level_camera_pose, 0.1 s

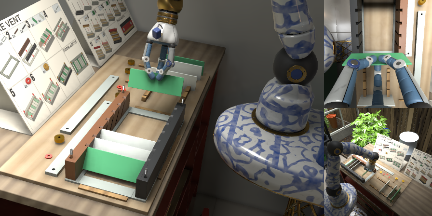R 35 560 1125, -11 92 -37, -70 19 68, 5, tips 0 -12 147, 9 4 148, -8 4 148. Camera 707, 5 51 86, 100 -9 0
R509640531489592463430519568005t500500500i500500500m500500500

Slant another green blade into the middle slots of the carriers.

R504639517487588454429524566000t500505498i491499496m514493492
